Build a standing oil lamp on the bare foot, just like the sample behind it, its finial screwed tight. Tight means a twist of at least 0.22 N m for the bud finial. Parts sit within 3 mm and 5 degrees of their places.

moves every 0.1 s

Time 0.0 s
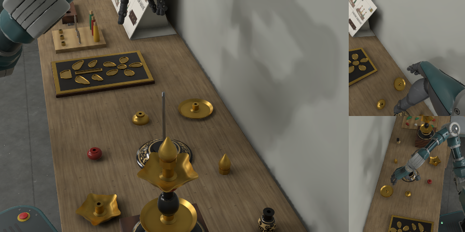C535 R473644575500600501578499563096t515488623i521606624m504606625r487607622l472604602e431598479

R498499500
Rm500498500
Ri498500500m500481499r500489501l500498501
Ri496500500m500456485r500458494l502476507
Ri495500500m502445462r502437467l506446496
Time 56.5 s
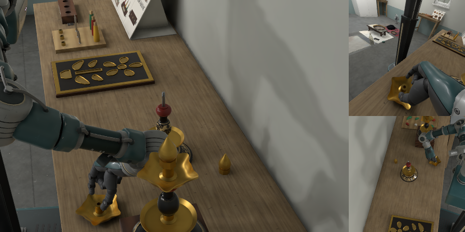C535 R454712465468593480444498583028t515517624i515576625m507543574r490540566l479539559e420629436

R500499501
hold
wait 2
R500506501t500505500i500494500
R501513501
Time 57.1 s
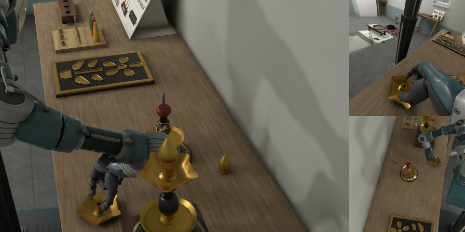C535 R455713465468593480444498583024t515520624i515574626m507543574r490540566l479539559e420630436

R500516501t500505500i500494500
R499513501t500504500i500494500
R499507501t500504500i500494500
R499502501t500504500i500494500
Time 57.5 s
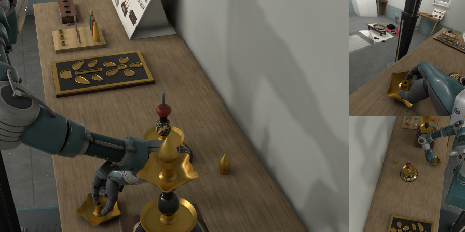C535 R455718465468593480444498583017t515524624i515567626m507543574r490540566l479539559e422632437

Rt500504500i501494500
Rt500505500i501494500
Rt500505500i500499500
Rt500505500
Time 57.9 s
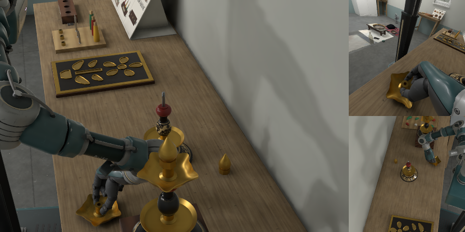C535 R455718465468593480444498583008t515530625i515563626m507543574r490540566l479539559e422632437

Rt500505500
Rt500503499i501494499
Rt501509497i502487497m500500497r500501498l500501498
Rt501515495i503482494r500500497l501500497
Rt502517494i503482493m500500497l501500497
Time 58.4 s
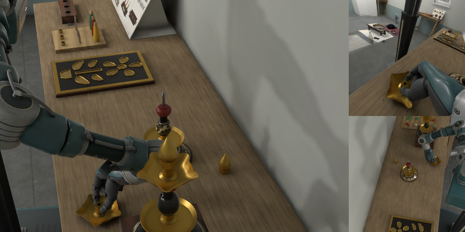C535 R455718465468593480444498583006t515531624i516561626m507544572r490541564l479539558e422632437

Rt502518494i503482493m500500497r500500497l501501497
Rm500500497r500500497l501501497
Ri502483494m500500497
Rm500500497r500500497l500500498
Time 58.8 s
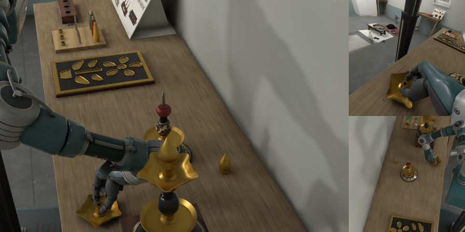C535 R455718465468593480444498583006t515532624i516560625m507544568r490540561l479540554e422632437

hold
Rm500500497r500501497l500500498
hold
Rm500500497r500501498l500501499
R499498501
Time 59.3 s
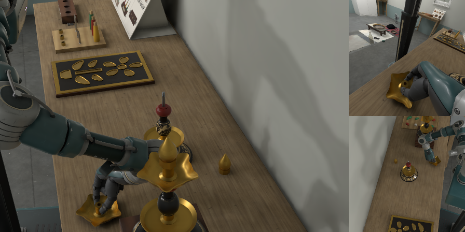C535 R455718465468593480444498583006t515532624i515561626m507544564r490541557l479540552e422632437

R499490501
R500478502m500501499r500501499l500501499
R501465506
R503456512
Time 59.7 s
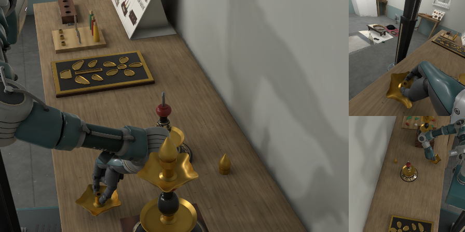C535 R455710466468593480444498582006t515532624i515561626m507545563r490542556l478541551e420629436

R507456524500502500500r499501499e500487498
R511460535500504500500
R513464541499505500500
R513466542500506500500
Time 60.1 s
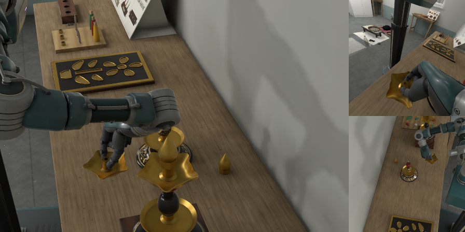C535 R460692480468593481448499585006t515532624i515561626m507545563r490543556l478542551e422626436

R513467541500506500500
R513467541500507500500
R513466542500507500500
R513466542500507500500
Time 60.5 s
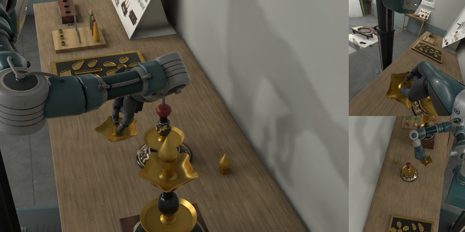C535 R466678497466593485456499590006t515532624i515561626m507545563r490543556l478542551e429626439

R513466542500507500500e521495511
R513467541500507500500e523494513
R513468540500506500500e524494515
R512470538500504499500
